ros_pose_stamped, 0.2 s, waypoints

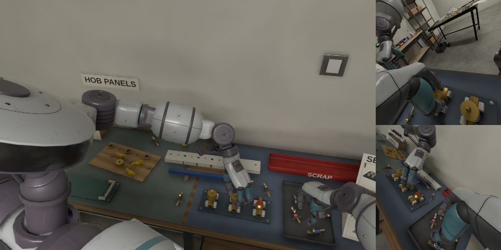R 689 -323 98, 3 12 -99, 70 70 11, 28, tips 21 24 153, 22 91 155, 9 54 93. L 650 -83 58, 1 0 -100, 38 92 0, 26, tips 23 -35 153, 34 -80 154, 8 -82 154. Base. Camera -62 -386 954, 66 47 -59, 56 -83 -3
right_pose: {position: {x: 0.6889, y: -0.3228, z: 0.0985}, orientation: {x: -0.379, y: -0.923, z: -0.061, w: 0.009}}
right_gripper: {position: 0.0280}
right_thumb: {thumb_x: 0.0211, thumb_y: 0.0245, thumb_z: 0.1534}
right_index: {index_x: 0.0217, index_y: 0.0915, index_z: 0.1546}
right_middle: {middle_x: 0.0088, middle_y: 0.0544, middle_z: 0.0927}
left_pose: {position: {x: 0.6502, y: -0.0827, z: 0.0577}, orientation: {x: 0.194, y: 0.981, z: 0.000, w: 0.005}}
left_gripper: {position: 0.0257}
left_thumb: {thumb_x: 0.0226, thumb_y: -0.0347, thumb_z: 0.1528}
left_index: {index_x: 0.0342, index_y: -0.0797, index_z: 0.1543}
left_middle: {middle_x: 0.0084, middle_y: -0.0817, middle_z: 0.1541}
base: {forward: 0.0000, left: 0.0000, turn_left: 0.000}

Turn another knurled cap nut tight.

right_pose: {position: {x: 0.6888, y: -0.3232, z: 0.0979}, orientation: {x: -0.379, y: -0.923, z: -0.061, w: 0.010}}
right_gripper: {position: 0.0275}
right_thumb: {thumb_x: 0.0212, thumb_y: 0.0253, thumb_z: 0.1530}
right_index: {index_x: 0.0216, index_y: 0.0908, index_z: 0.1546}
right_middle: {middle_x: 0.0088, middle_y: 0.0546, middle_z: 0.0928}
left_pose: {position: {x: 0.6505, y: -0.0830, z: 0.0571}, orientation: {x: 0.308, y: 0.951, z: 0.005, w: 0.003}}
left_gripper: {position: 0.0112}
left_thumb: {thumb_x: 0.0233, thumb_y: -0.0555, thumb_z: 0.1470}
left_index: {index_x: 0.0325, index_y: -0.0690, index_z: 0.1511}
left_middle: {middle_x: 0.0081, middle_y: -0.0718, middle_z: 0.1505}
